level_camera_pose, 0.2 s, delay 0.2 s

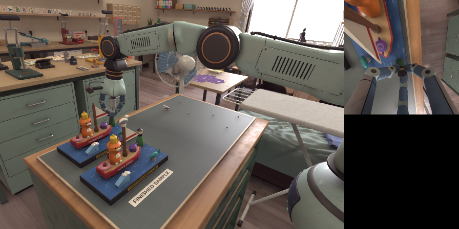R -211 350 693, -13 99 3, -25 -6 97, 9, tips 0 -12 144, 11 7 145, -7 10 144. Base. Camera 433, 3 44 90, 100 -6 0
R447587423487599503475494597009t500500500i500500500m500500500 B500500500

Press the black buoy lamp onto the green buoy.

R447587423487599503475494597017t500496500i503502500m497502500
